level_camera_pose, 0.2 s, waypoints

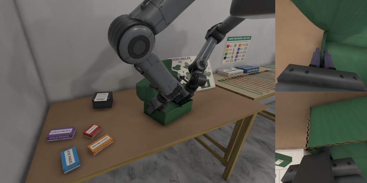R 270 426 795, -32 84 43, -78 2 -62, 13. L 73 413 648, -40 82 40, 78 8 62, 14. Base. Camera 461, -1 41 91, 100 1 0
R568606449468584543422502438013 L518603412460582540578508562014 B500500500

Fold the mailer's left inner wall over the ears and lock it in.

R568608449467582547421503438000 L519604412458582539578510562008
